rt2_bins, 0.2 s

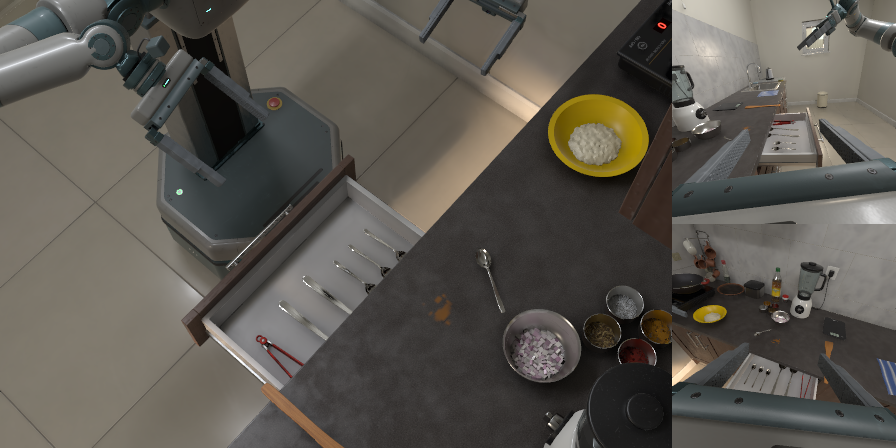R 505 -316 521, 80 20 -56, 25 -97 0, 128. L 580 167 349, 10 -97 -21, -99 -11 4, 128. Camera 1178 -721 1688, -35 30 -89, 74 67 -6

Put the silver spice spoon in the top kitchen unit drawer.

0 128 128 128 128 128 128 0 133 123 125 130 127 132 80
